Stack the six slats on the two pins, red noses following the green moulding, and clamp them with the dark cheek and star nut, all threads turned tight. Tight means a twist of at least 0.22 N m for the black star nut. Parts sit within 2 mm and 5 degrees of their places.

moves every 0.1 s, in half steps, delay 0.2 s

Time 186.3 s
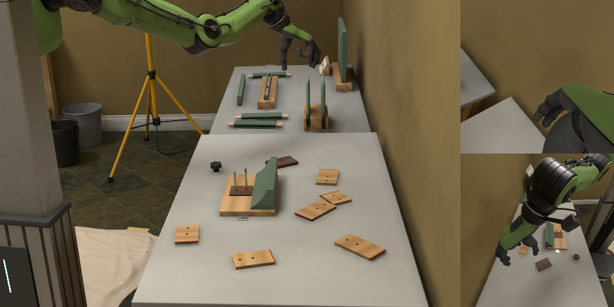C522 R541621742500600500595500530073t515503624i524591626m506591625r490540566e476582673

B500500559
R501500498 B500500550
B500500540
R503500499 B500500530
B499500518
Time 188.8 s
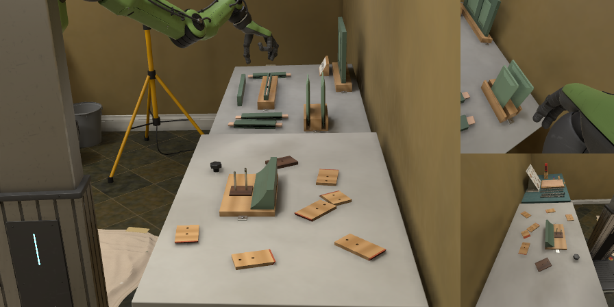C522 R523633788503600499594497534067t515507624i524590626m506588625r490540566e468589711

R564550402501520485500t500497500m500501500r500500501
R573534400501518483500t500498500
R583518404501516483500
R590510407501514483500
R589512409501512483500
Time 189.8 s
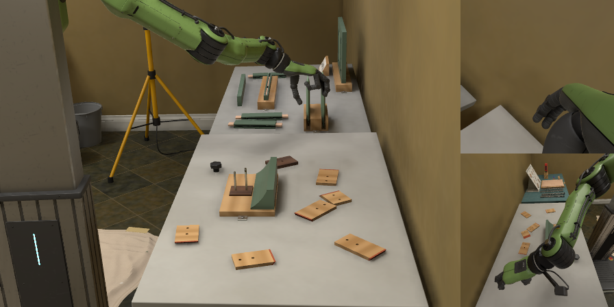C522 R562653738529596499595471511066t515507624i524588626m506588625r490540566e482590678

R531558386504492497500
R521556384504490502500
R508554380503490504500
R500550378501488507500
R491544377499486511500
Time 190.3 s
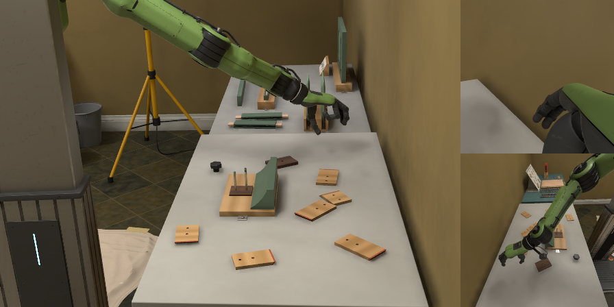C522 R570668708529595504594470516066t515507624i524588626m506588625r490540566e484589662

R488536375499486513500
R487524372497484516500
R485512372496484518500
R483500371493486519500
R482492374493486519500
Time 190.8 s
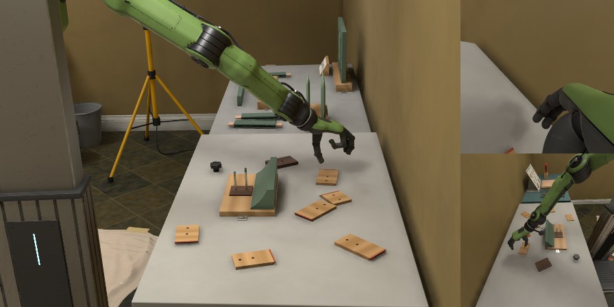C522 R567676676517598506594482529066t515507624i524588626m506588625r490540566e485584646

R479488389492488518500
R482486407492492516500
R486486436494494513500
R491488458496496509500
R494494480
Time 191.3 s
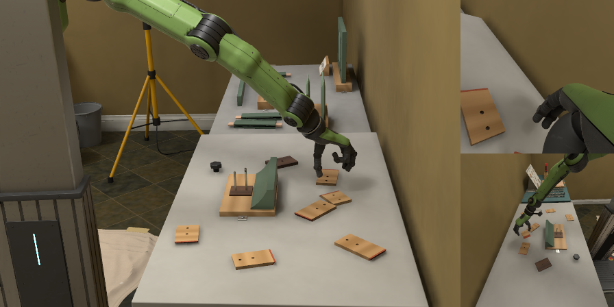C522 R562673650502600501592498539066t515507624i524588626m506588625r490540566e486577636

hold
hold
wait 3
R499498502
hold
hold
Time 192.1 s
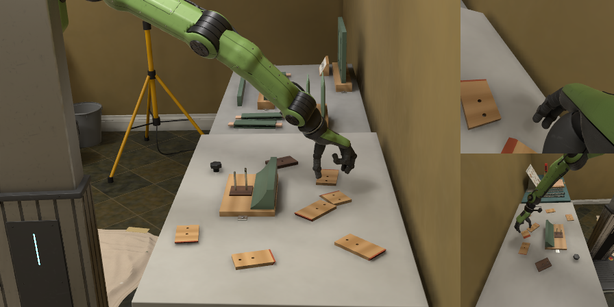C522 R561673647500600500592500539066t515507624i524588626m506588625r490540566e486576635

hold
R498504499
R498516499e500518500
R500534500e500536500
R502548501e497550501
R502556501e496558503
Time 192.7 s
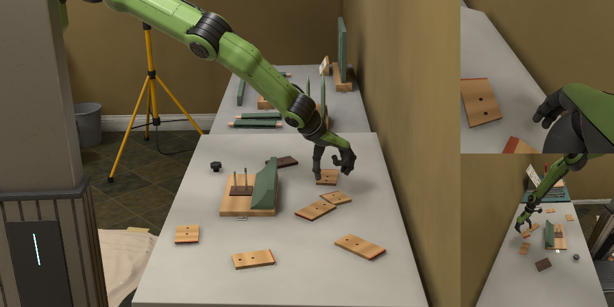C522 R561676647500600500592500539066t515507624i524588626m506588625r490540566e486579635

R500554500e495556502
R501546498e500548500
R501532498e505532498
R500516500e504514500
hold
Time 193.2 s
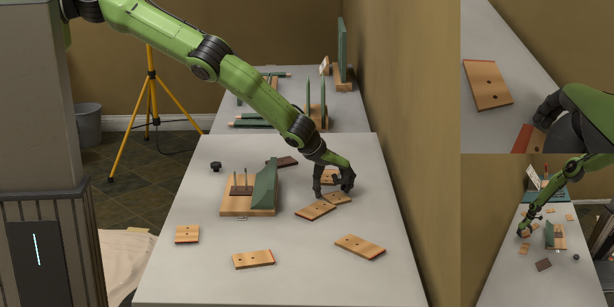C522 R561688647500600500592500539066t515507624i524588626m506587625r490540566e486592635

hold
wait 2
Rt500505500i500497499m500496500
Ri500496499m500495500
Rt500506500i500495500
Ri500494500m500495500
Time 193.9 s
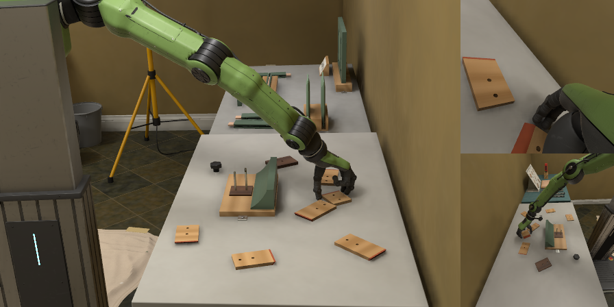C522 R561688647500600500592500539063t515507624i524584625m506586625r490540566e486592636

Rt500506500i500494500m500495500
Rm500495500
Rt500505500i500495500m500496500
Rt500501500i500500501m500496500
Rt500503500i500499500m500499500
Rt500508500i499498500m500498500r500500498
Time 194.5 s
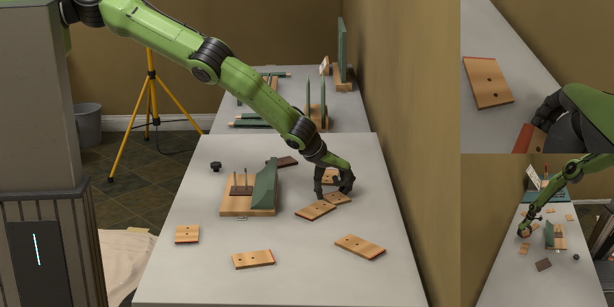C522 R561688647500600500592500539054t515510624i524579625m506579625r490540566e486592635

Rt501510500i499497500r500500497
Ri499496500m500497500
Rr500500497
Ri500495499m500496499r500500497
hold
R498504499r500500497
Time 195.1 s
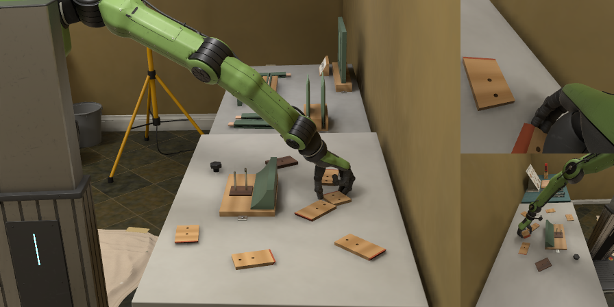C522 R561688647500600500592500539052t515512625i524579625m506579625r490540561e486592635

R497496501e498494499
R497482501e498482499
R499464502t500509499i499496500r500501498e500464500
R498448499e504450500
R498440499e504440500
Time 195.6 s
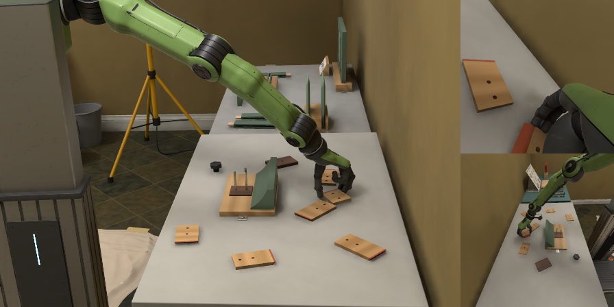C522 R561685647500600500592500539052t515512625i524578625m506579625r490541558e486588635

R498442499r500502499e504442500
R497448501e503448499
R497452501e500452500
R497452501e500454500
R496454498e498456499
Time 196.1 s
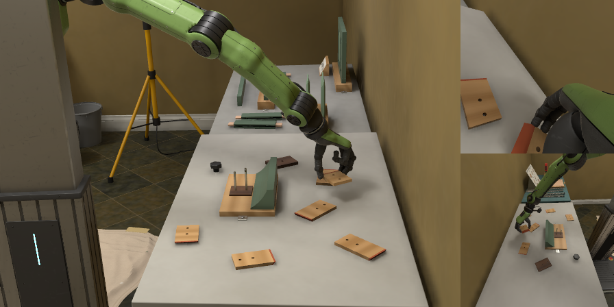C522 R561671647499600499592501539052t515512624i524579625m506579625r490543556e487574635

R496462498e494466499
R496478498
hold
hold
hold
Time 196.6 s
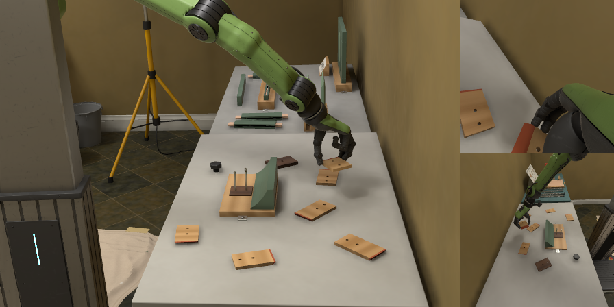C522 R561663647500600500592501539052t515512624i524579625m506579625r490543556e486566635

hold
R499498502
B496500497
B485500488
B470501477
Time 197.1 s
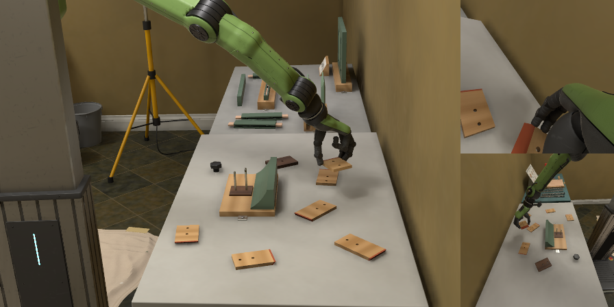C522 R561663647500600500592500539052t515512624i524579625m506579625r490543556e486566635

R500500487 B456501466
B446502460
B439502455
R497498496 B438503453
B440502455
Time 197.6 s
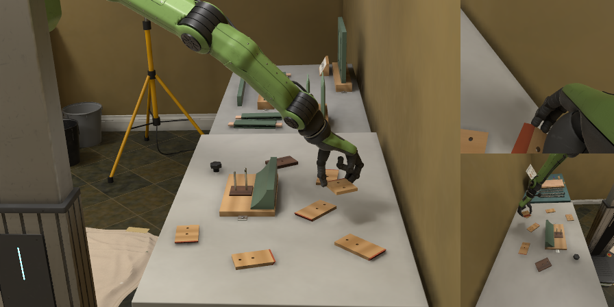C522 R558664600500600500596501528052t515512624i524579625m506579625r490543556e482567598

B448502460
B458501469
R500498504 B472501478
B486500490
R502498514
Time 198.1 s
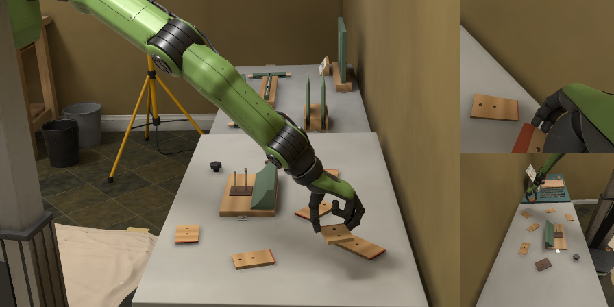C522 R547664551500600501599500515052t515512624i524579625m506579625r490543556e472567560

hold
R499498506
hold
hold
hold
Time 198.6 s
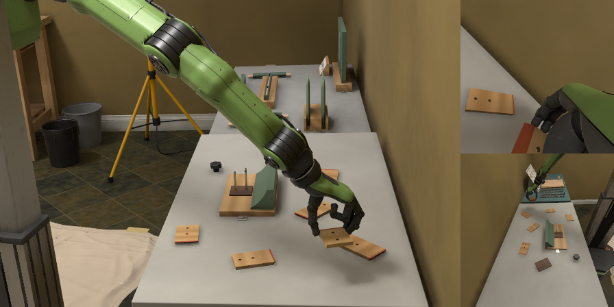C522 R547663551500600500599501515052t515512624i524579625m506579625r490543556e472566559

hold
hold
hold
hold
R496500527501490503500
